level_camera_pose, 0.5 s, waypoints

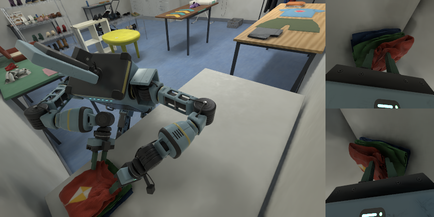R -360 601 314, -20 64 -74, 48 72 50, 31. L -252 604 218, -73 64 -24, -47 -72 -51, 32. Base. Camera 669, -8 67 73, 99 12 0
R410650329480564426548572550031 L437651304427564476453428449032 B500500500

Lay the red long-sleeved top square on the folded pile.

R409649327480564426548572550042 L436649303427564476453428449043
